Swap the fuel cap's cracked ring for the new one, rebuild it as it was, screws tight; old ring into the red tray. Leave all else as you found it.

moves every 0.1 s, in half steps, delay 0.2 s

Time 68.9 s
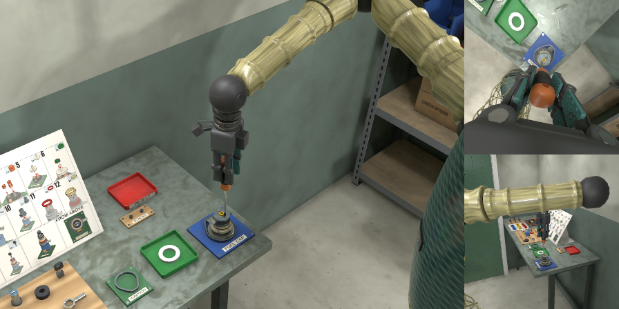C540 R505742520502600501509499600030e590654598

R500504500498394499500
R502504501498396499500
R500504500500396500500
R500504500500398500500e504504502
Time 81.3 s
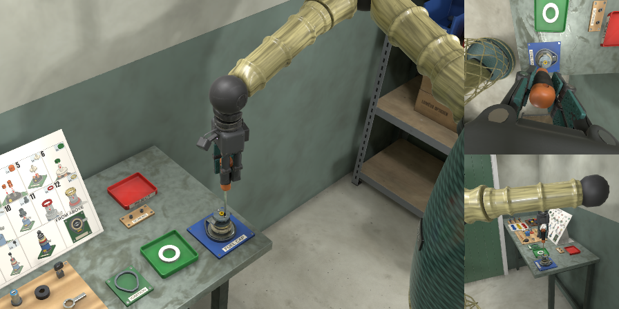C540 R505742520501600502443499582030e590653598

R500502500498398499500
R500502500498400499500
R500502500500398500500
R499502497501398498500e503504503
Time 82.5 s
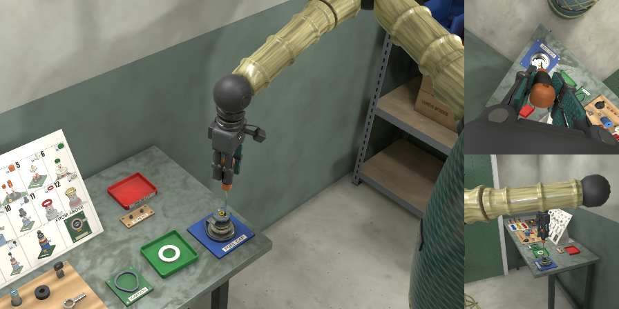C540 R505741520498600500475499403030e592652599

hold
R500504500
hold
R498502499498504499500
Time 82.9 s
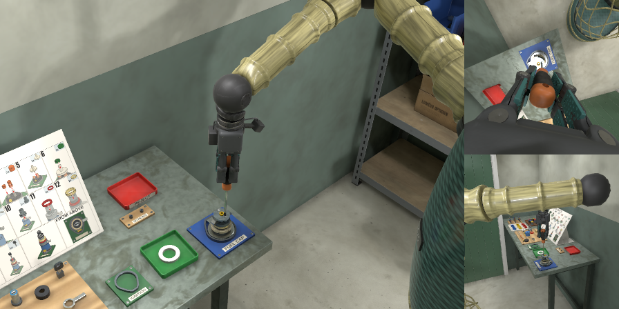C540 R505741520497600500508500400030e592652599

R498496499500518500500e500504500
R500490500500538500500
R500488500500566500500
R501492498500588500500e498500499
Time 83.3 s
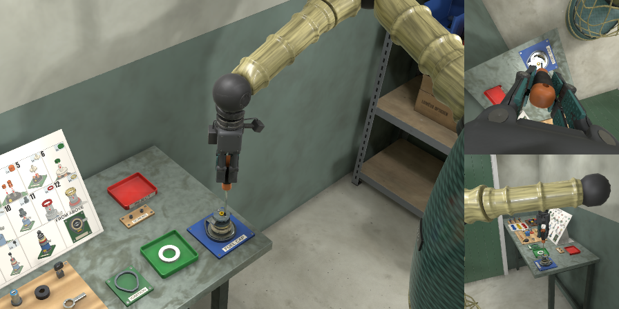C540 R505741520498600500494499400030e592652599

R501498498500596500500e496502498
R500500500502600501500
R500500500502600501500
R501498498500600500500e496502498
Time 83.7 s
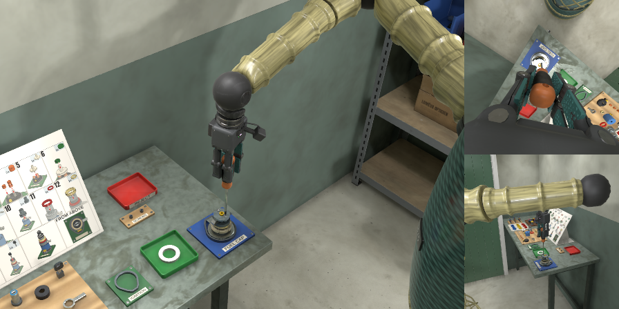C540 R505740520498600501437499422030e592652598

R501498498500600500500
R501498498500602500500
R501498498502600501500e494500498
R501500498502600501500
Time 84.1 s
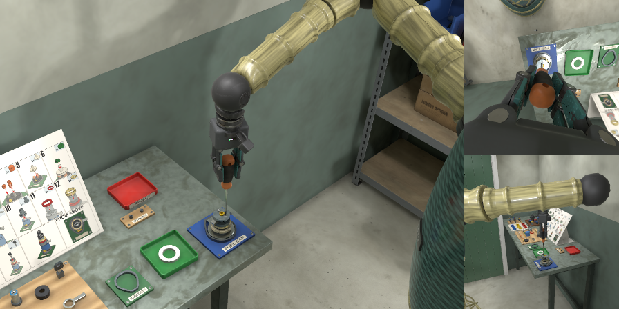C540 R505740520500600502401500487030e591651598

R501500498500600500500
R501498498500600500500e498502499
R501498498502600501500
R501500498502600501500
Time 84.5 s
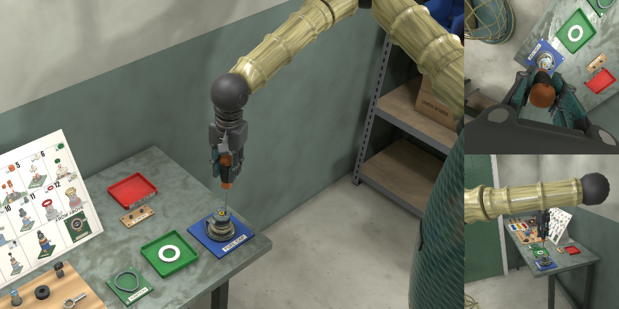C540 R505740520501600502419500559030e590651598

R501498498500604500500e502504501
R501498498500606500500
R501500498502604501500
R499500497502604501500e500500500
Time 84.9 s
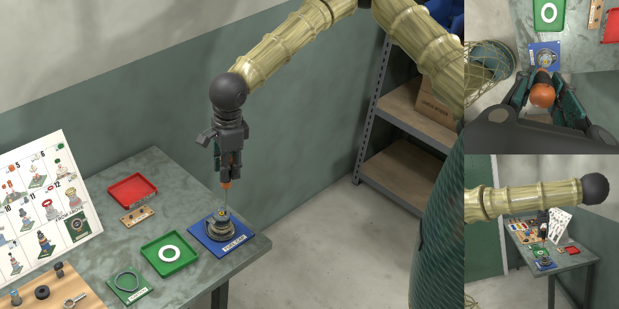C540 R505740520503600501483500599030e590652598

R500498496502602501500
R501498498502602501500
R501498498500600500500e506504502
R499498497499598502500
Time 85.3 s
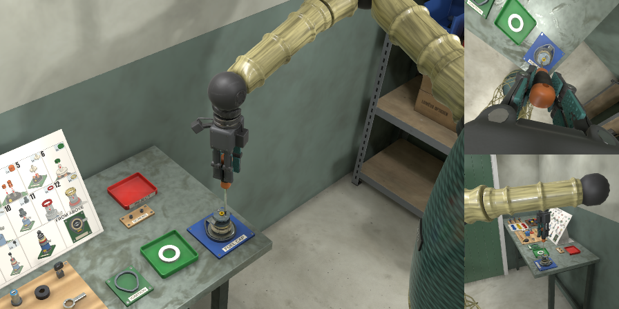C540 R505740520503600499566499575030e590651598

R498500499502600501500
R500500500502594501500e504502502
R501500498500572500500
R501502498500546500500
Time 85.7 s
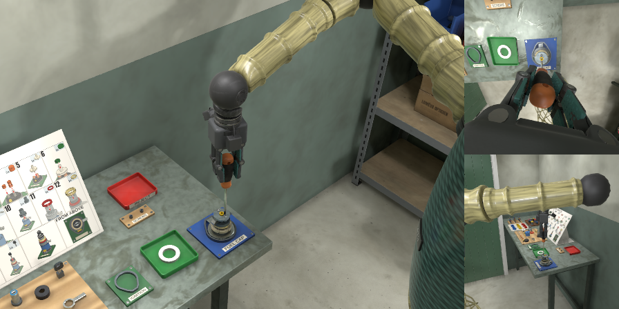C540 R505740520501600498598499520030e591652598

R500506500500522500500
R499510497500500500500
R501506498500464500500
R501502498500432500500
